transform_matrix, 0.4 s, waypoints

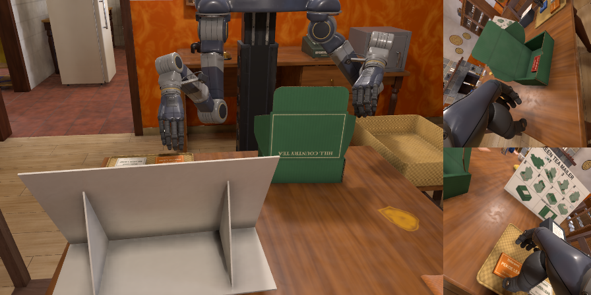R 456 -353 844, 0 0 -100, 100 2 0, 74, tips 15 2 124, 21 91 125, 4 91 125, -12 92 122, -27 91 109. L 456 234 911, 26 10 -96, -63 77 -9, 30, tips 15 -24 124, 21 -69 125, 4 -70 125, -13 -70 121, -27 -72 109. Base. Camera 1495 -330 1304, -90 10 -43, 11 99 0
right matrix: -0.015 1.000 0.003 0.456 1.000 0.015 0.004 -0.353 0.003 0.003 -1.000 0.844; gripper: 0.074; thumb: 0.015 0.002 0.124; index: 0.021 0.091 0.125; middle: 0.004 0.091 0.125; ring: -0.012 0.092 0.122; little: -0.027 0.091 0.109
left matrix: -0.736 -0.627 0.255 0.456 -0.625 0.774 0.100 0.234 -0.261 -0.086 -0.962 0.911; gripper: 0.030; thumb: 0.015 -0.024 0.124; index: 0.021 -0.069 0.125; middle: 0.004 -0.070 0.125; ring: -0.013 -0.070 0.121; little: -0.027 -0.072 0.109
base: 0.000 0.000 0.000

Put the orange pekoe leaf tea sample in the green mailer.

right matrix: -0.037 0.999 0.007 0.456 0.999 0.037 -0.002 -0.387 -0.002 0.007 -1.000 0.838; little: -0.028 0.092 0.108
left matrix: -0.736 -0.627 0.255 0.456 -0.625 0.774 0.101 0.234 -0.261 -0.085 -0.962 0.911; index: 0.021 -0.070 0.125
